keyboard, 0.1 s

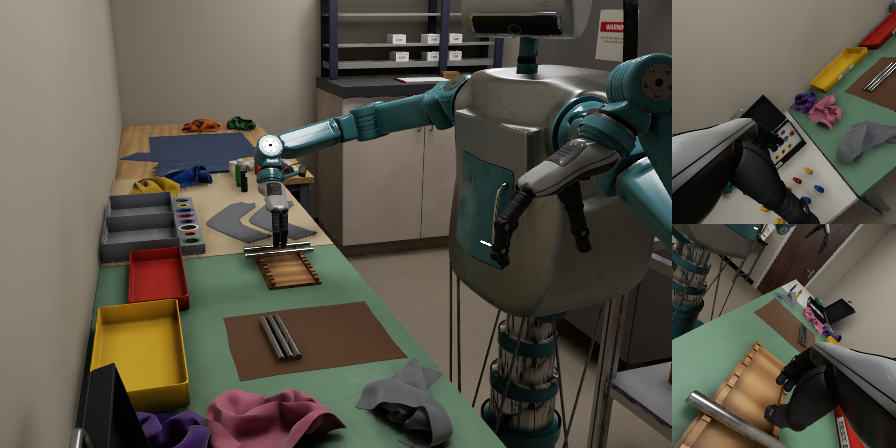R -135 517 1487, 0 100 -5, 15 -5 -99, 31, tips 15 24 125, 21 70 125, 4 70 125. L 253 277 762, 0 100 0, 96 0 28, 96, tips 15 12 123, 21 -106 124, 4 -106 125. Base. Camera 589, 0 31 95, 100 0 0

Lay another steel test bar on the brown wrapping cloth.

R> a1 f5 w9 i1 q2 x1
